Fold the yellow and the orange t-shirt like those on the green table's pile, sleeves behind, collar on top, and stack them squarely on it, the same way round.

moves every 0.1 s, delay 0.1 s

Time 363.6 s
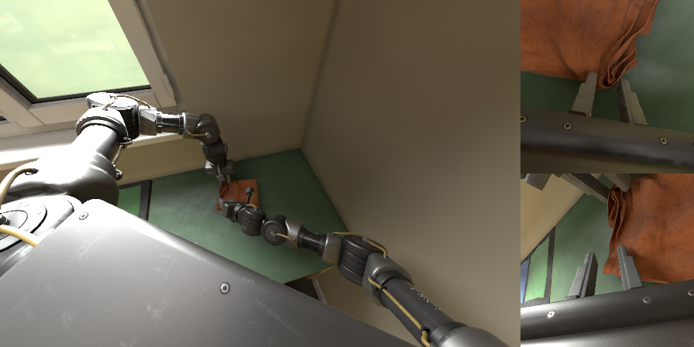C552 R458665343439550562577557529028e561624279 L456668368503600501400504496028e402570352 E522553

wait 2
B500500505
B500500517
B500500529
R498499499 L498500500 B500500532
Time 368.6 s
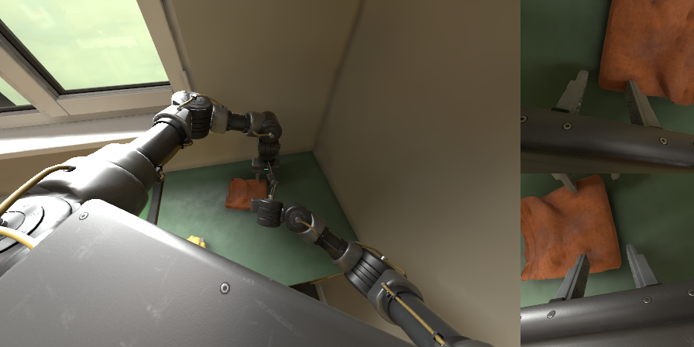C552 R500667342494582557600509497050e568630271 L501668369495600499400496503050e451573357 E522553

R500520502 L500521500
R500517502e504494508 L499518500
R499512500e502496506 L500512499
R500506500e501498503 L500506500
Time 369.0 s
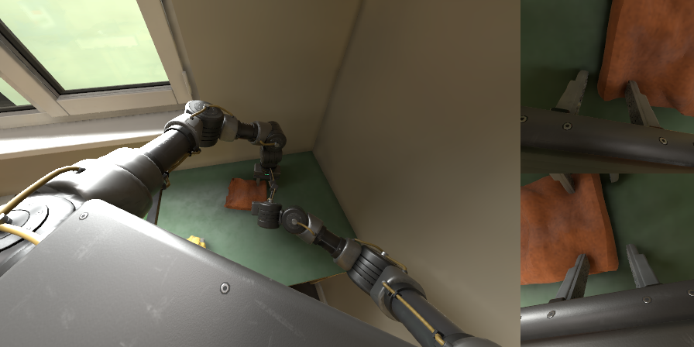C552 R500675342495582556600509497050e570628273 L501677369491600500400491504050e457578355 E522553

L500502500
hold
hold
R498501500499500500491 L498501500500500500491
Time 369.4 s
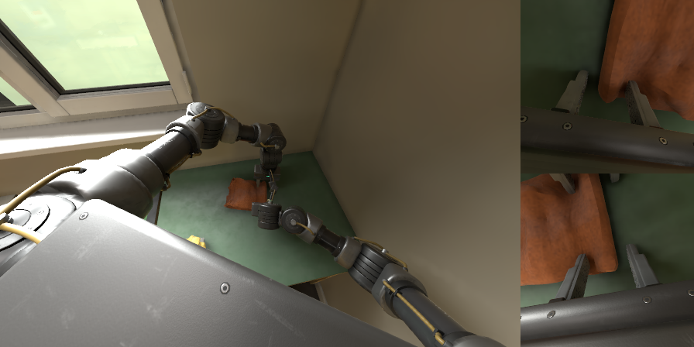C552 R500677343494582556600509497050e570628274 L501678369491600501400491504050e457579355 E522553

R496500500499500501500 L496501500500500501500
R497500500500500501500
hold
hold
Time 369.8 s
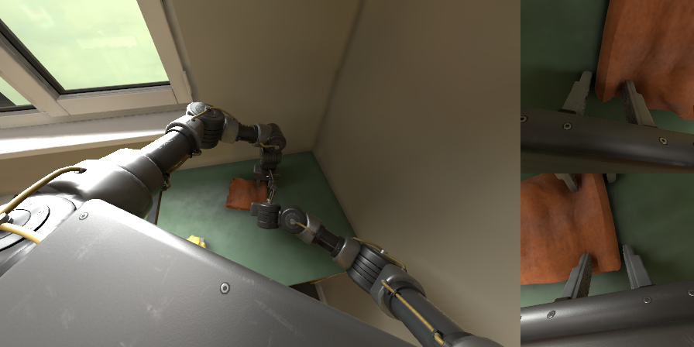C552 R499676342493583556599510497041e569628274 L500678369490599501401490504041e457579355 E522553

hold
hold
hold
hold
R497501500500500502492 L497501500500500502492
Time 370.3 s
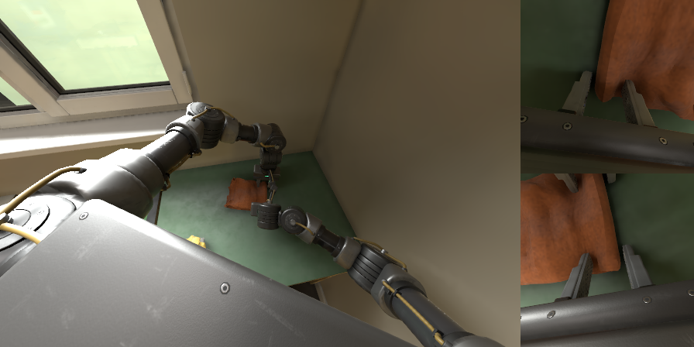C552 R500676342493582556599510497041e570628274 L500678369490599501401490504041e457579355 E522553

R496501501500500503500 L495501500500500503500
R496501500
hold
hold
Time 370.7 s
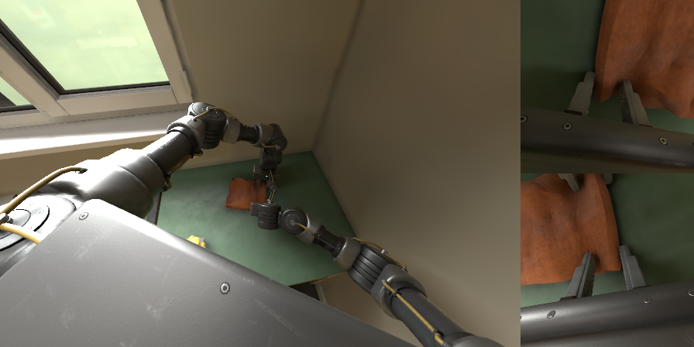C552 R498677342491582556599513497033e570628274 L499678369487599501401487504033e458579355 E522553

R500500501
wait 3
R498501500500500503490 L498501501500500502490
R496500500500500505500 L496501501500500504500
L497500500500500504500
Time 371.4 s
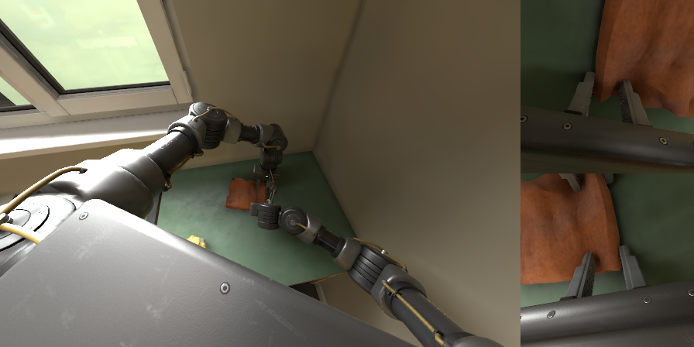C552 R498677342489582556599515497033e570628273 L499678369485599501401485504033e459579355 E522553

L498500500
hold
hold
L500501500
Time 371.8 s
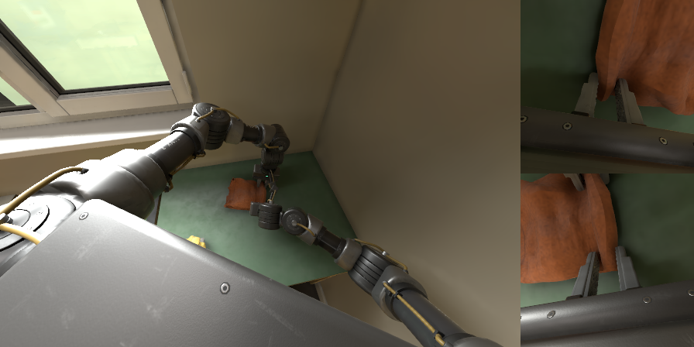C552 R497676342488582556598517497023e570629273 L498678369482598501402482504023e461579354 E522553

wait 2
R498501501500500504492 L497501500500500504492e511497498
R496501501500500507500 L496501500500500507500e518496495
R497501500500500506500 Le517497496
L498501500500499503504
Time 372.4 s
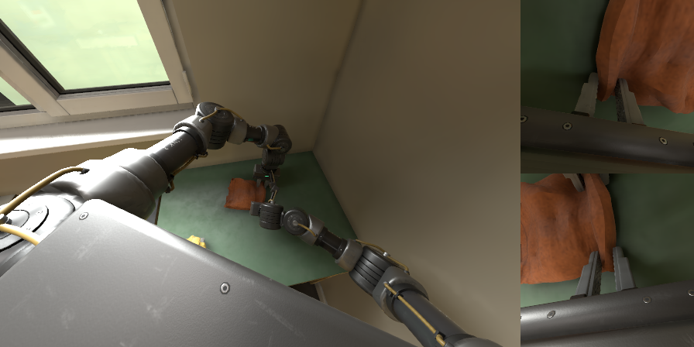C552 R497677343483581556597523496016e571629272 L497678369477597501403477504016e466578353 E522553

hold
L498501500500500500500
R499500500 L499501500500500500497
L500501500500500500509
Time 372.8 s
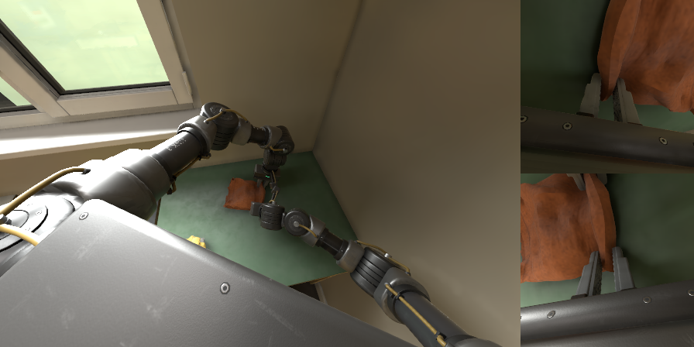C552 R496677343482581556597524497016e572629272 L497678369476597500403476503017e466578353 E522553

hold
hold
R499500500500500500492 L499501500500500500492
R498500500500500500492 L498500500500500500492
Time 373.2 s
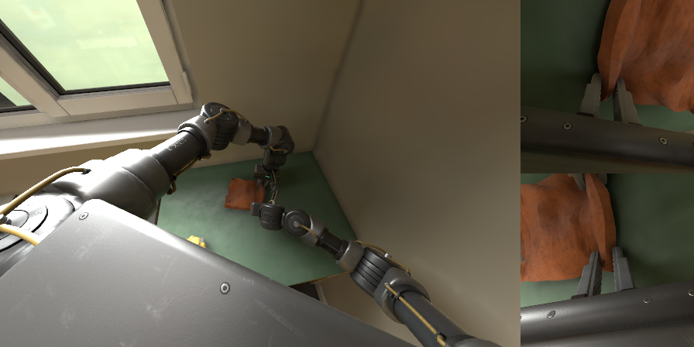C552 R496677343482581556597524497016e571629272 L497678369476597500403476503016e466578353 E522553

R498500500500500500493 L498500500500500500492
L498501500500500500495
hold
hold
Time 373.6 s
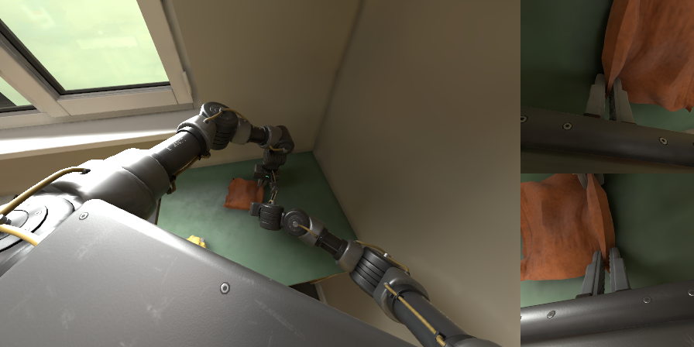C552 R496677343482580557597524497008e571629272 L496678369475597501403475503007e466577353 E522553

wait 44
R499495501500499499500 L498497500500500497500
R498489501501498498500 L497491501499500495500
R495485501502498497500 L496486501499500493500e475485511
R494483500503498497500 L495483501498500492500e474480511
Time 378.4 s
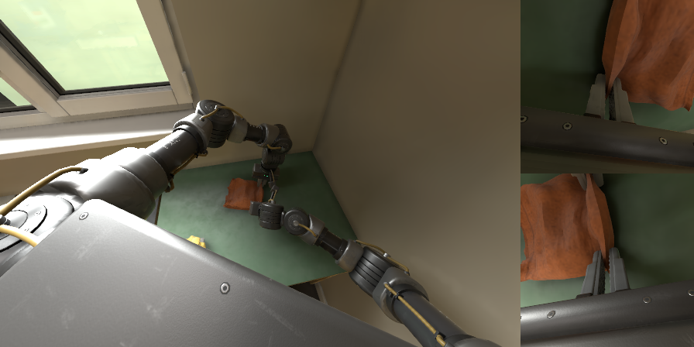C552 R495675343482580557597523498008e570629272 L496676369478598500402478503007e462576354 E522553

R494480500503498496500 L495480500498500492500e470479510
R494477500503498496500 L494477500499500492500e469481509
R492475500503499497500 L492475499500499492500
R490472500504499498500 L490473500501499492500
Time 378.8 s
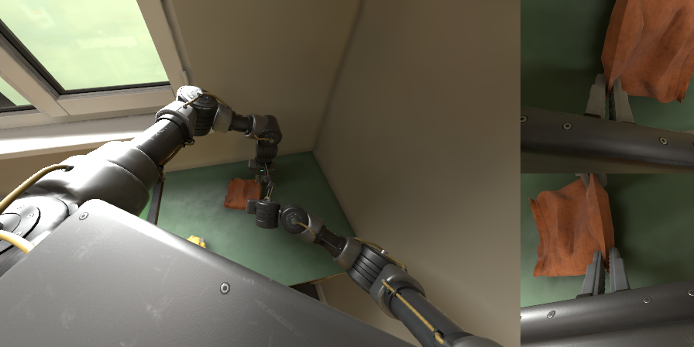C552 R493667343485579559598518501008e569628274 L494669369489599498401489503007e451569358 E522553

R488472500505499498500 L488472501501499493500
R486470501506499499500 L486471500501498494500
R486470500507499499500 L486470500501497494500
R488469500507499499500 L486470500501497494500
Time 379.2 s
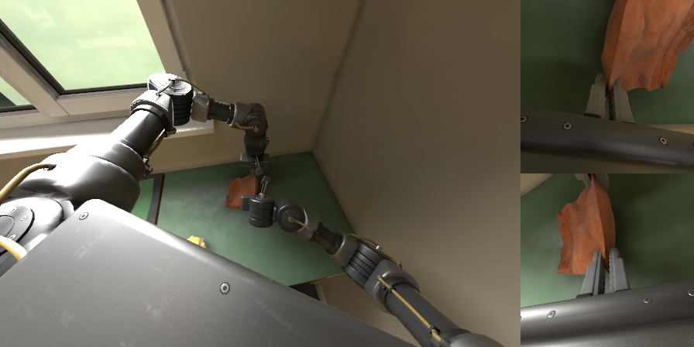C552 R489656343486575564599515504008e566626276 L490658369498600500400498502007e437562360 E522553

R492469500507498499500 L488470501501496494500
R497471501507498499500 L490471501501496495500
R500473501506497498500 L493473500500495495500
R501475500505496497500 L495476500500495496500
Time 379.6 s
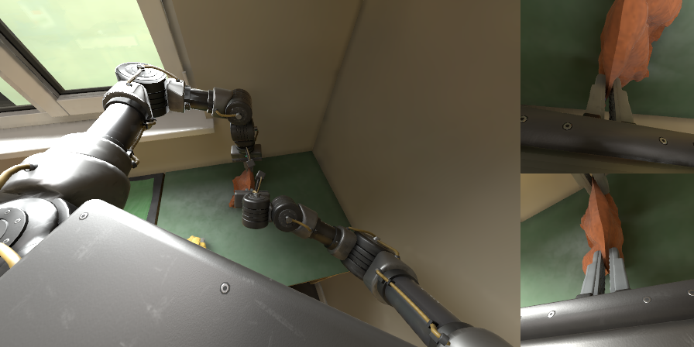C552 R486644343485569571599514507008e565622281 L485646369506600502400506497007e425555360 E522553

R501478500505496497500 L496479500499495497500
R501480500505496497500 L497481500499495497500
R501483501504497496500 L498483500500495497500
R501485500503497497500 L498486500500496497500
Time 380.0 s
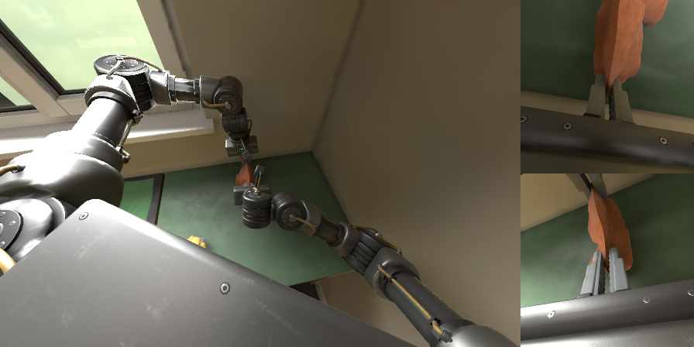C552 R486636343484565574599509513008e565621283 L483637369511599502401511490007e418551359 E522553

R501490500502498498500 L499491500
L500496500
hold
hold
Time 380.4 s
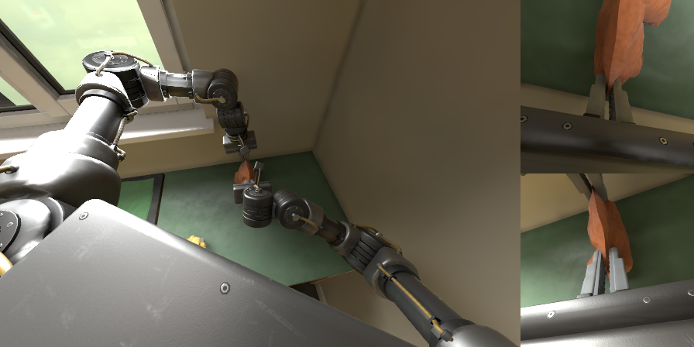C552 R486631343484563576599506516008e565621283 L482633369513599502402514487007e416550358 E522553

R500500499
hold
hold
R500500499
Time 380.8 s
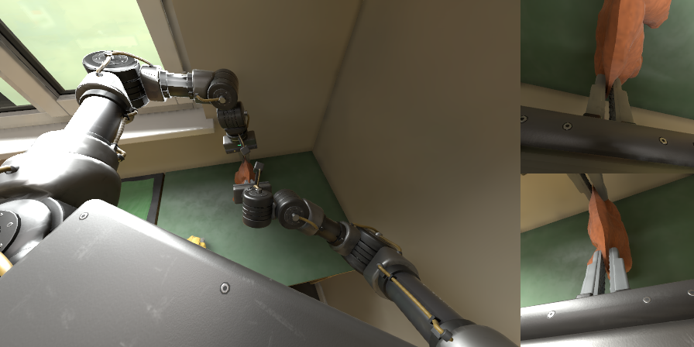C552 R486631343484563576599506516008e565621283 L482633369513599502402513487007e416550358 E522553

R500500499
hold
R500499499
hold
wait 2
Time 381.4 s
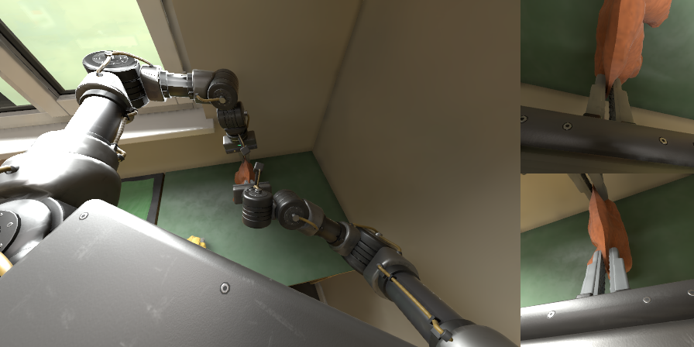C552 R486631343484563576599506516008e565621283 L482633369513599502402513487007e416550358 E522553

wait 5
R500499499 L500499500e500494500
R500494499e498495500 L500494500e500490500
R500486500e498488500 L500486500e500485500
R500478499e497482499 L500479499e500481500
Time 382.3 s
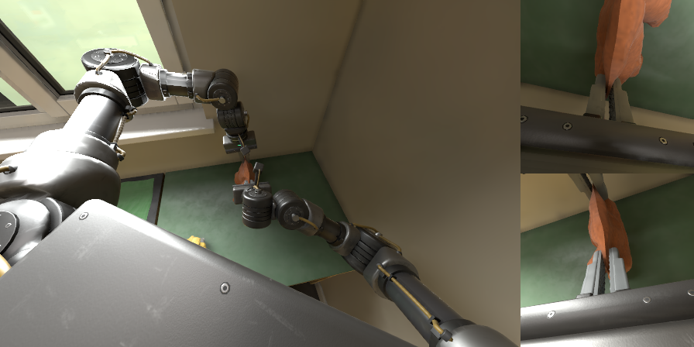C552 R486631343484563576599506516008e565621283 L482633369513599502402513487007e416548358 E522553

R500472499e496479498 L500472500e499475500
R500471499e496479497 L500471500e499473500
R500474500e498479499 L500474500e500475500
R501477500e500478500 L500478500e500478500
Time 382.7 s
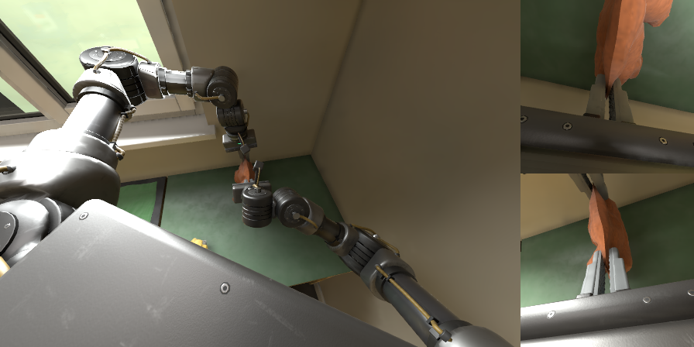C552 R486630343484563576599506516008e563622282 L482632369513599502402514487007e416548358 E522553

R501477500e501477500 L500478500e500478500
R500477499e501477500 L500477500e500478500
R500478499e501477501 L500478500e500478500
R500478499e501477500 L500478499e500478500
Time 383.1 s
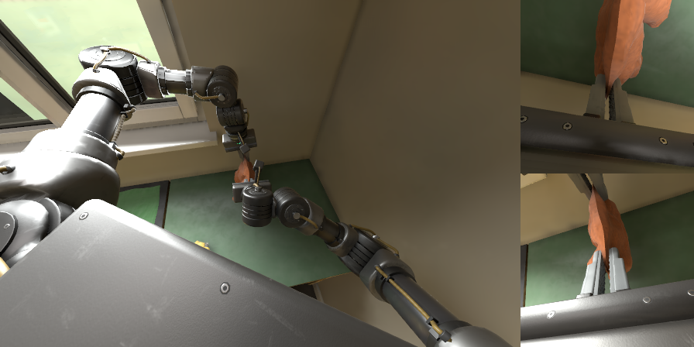C552 R486629343484563576599506516008e563622282 L482631369513599502402513487007e416547358 E522553

R501480500e503476502 L500480500e500479500
R500486500e505476503 L500486500e501483500
Re505485503 L500494500
hold
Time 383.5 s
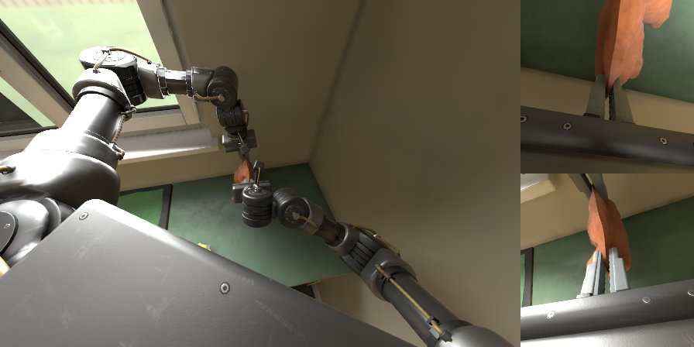C552 R486631343484563576599506516008e564621283 L482632369513599502402513487007e416548358 E522553

hold
R500499499
hold
hold
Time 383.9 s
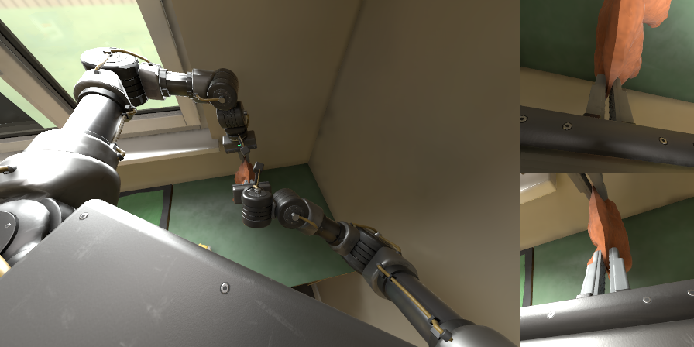C552 R486631343484563576599506516008e564621283 L482633369513599502402513487007e416548358 E522553

B497500503
B488500513
B476499528
R496497496 B463499543
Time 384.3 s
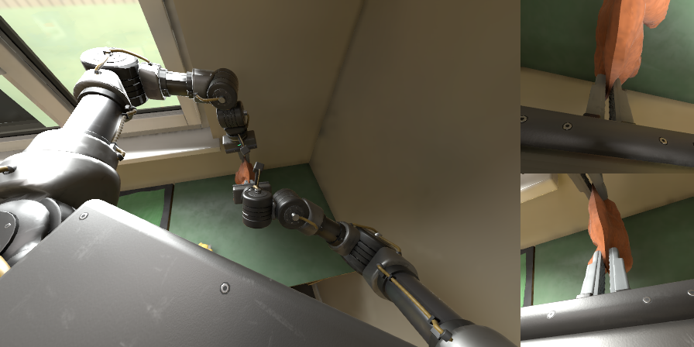C552 R486632342484563576599506516008e563621282 L482633369513599502402513487007e415548357 E522553

L494497494501499499500 B452498555
B443497565
R498498495 L497497496 B438496572
B436496573
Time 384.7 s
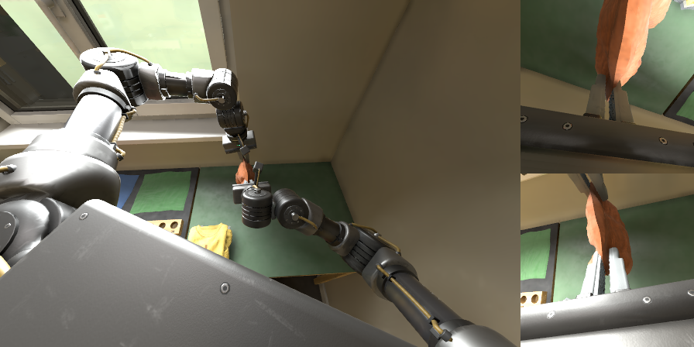C552 R486631343484563576599506516008e564621282 L482633369513599502402513486007e415548357 E522553

B435496572
R503499500500499500500 B438496569
B445496563
L501500500 B453497553
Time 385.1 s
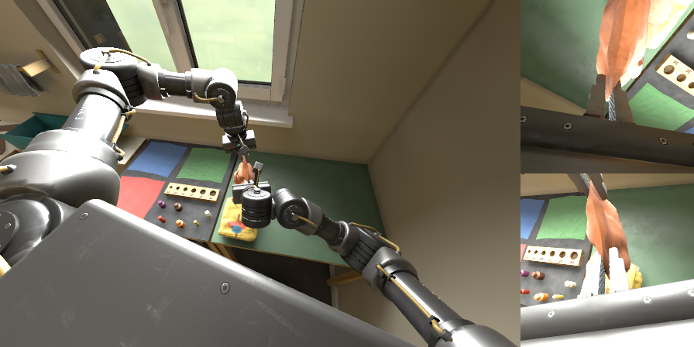C552 R486631343484563576599506516008e564621283 L482633369514599502402514486007e415548358 E522553

B463498540
B476499525
R506501503 L506502504 B489499512
R506502504 L506502504
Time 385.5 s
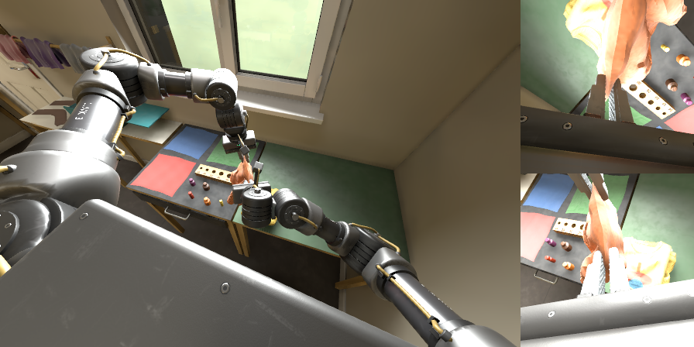C552 R486631343484563576599505516008e565621284 L482633370514599503402514486007e416548359 E522553

hold
hold
hold
hold
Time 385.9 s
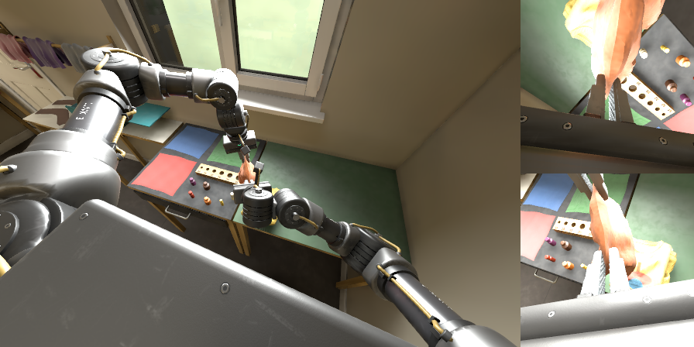C552 R486631343484563575598506516008e564621282 L482633369513599502402514486007e415548357 E522553

hold
hold
hold
hold
